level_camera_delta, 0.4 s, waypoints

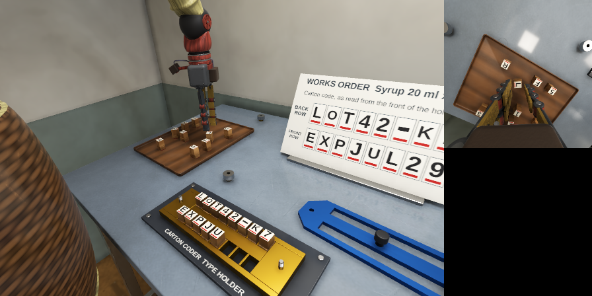R -72 295 703, 0 100 -1, -19 -1 -98, 30. Base. Camera 370, -4 49 87, 100 9 0

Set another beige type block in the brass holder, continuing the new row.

R501523501500500500500 B500500500
